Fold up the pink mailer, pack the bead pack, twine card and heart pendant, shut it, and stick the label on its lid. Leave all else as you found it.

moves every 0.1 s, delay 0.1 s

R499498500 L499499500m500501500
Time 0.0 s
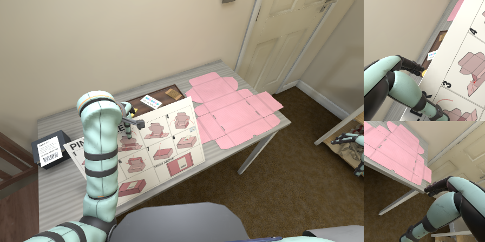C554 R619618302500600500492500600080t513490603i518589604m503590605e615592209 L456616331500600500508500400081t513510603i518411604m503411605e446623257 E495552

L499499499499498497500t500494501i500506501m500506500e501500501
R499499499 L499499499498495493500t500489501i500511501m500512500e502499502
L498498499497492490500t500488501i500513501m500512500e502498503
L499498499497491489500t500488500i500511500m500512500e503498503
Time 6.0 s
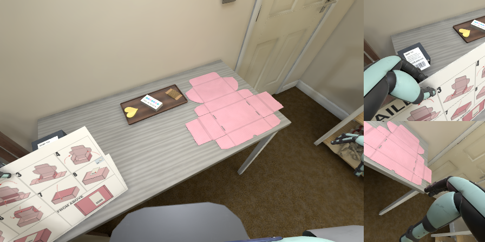C554 R620618302500600500492500600080t513490603i518589604m503590605e616592210 L380615288564577497544461419000t514468604i518458605m503459604e394614219 E495552

hold
Lt499480491
Lt499490497i499507497m500502499
Lt500501500i500499500m500499500
hold
Lt500501500i500499500m500498500
Lt500502500i500498500m500498500
Lt500503500i500497500m500497500
Lt499509500i500488500m500488501
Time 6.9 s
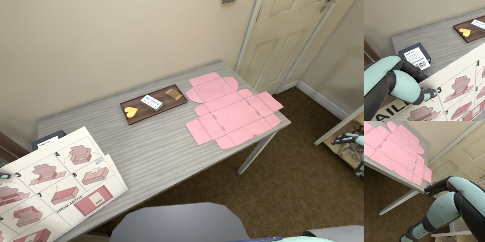C554 R620618302500600500492500600080t513490603i518589604m503590605e616592210 L380615288563577497544461419003t514471604i518455605m503457604e394613219 E495552

Lt499510500i500487500m500485501
Lt499506500
hold
hold
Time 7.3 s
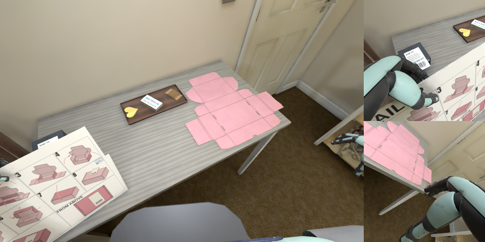C554 R620618302500600500492500600080t513490603i518589604m503590605e616592210 L380615288563577497544461419025t513480604i518442605m503442605e394613219 E495552

Lt500499500i500501500m500501500
L499493503t500505500i500495500m500495500
L496484508t500510500i500489500m500489500
L498477510502502501500t500515500i500484500m500484500
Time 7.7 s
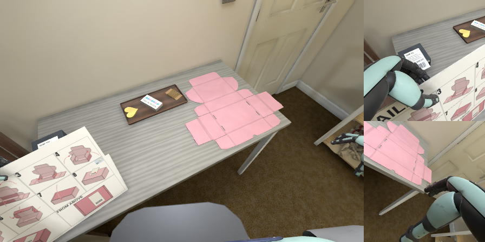C554 R620618302500600500492500600080t513490603i518589604m503590605e616592210 L380613289563577497544461419030t513482604i518440605m503439605e393613219 E495552

L503473510505505504500t500518500i500483500m501483500e487490509
L512471507509508507500t500519500i500483500m501483500e495497509
L521472503513511510500t500517499i500487500m500484500e502503507
L523476501513512510500i500492499e505506507
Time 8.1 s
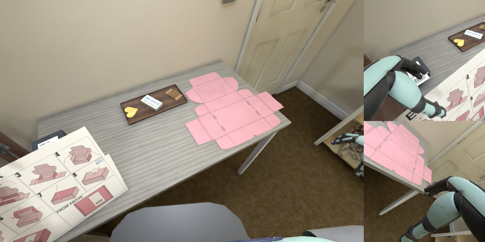C554 R620618302500600500492500600080t513490603i518589604m503590605e616592210 L385600293554584501537477410078t512506604i518415605m504415606e388609222 E495552

L519481501510510508500i500495499e505505507
L512488500507506505500
L504495500503503501500
hold
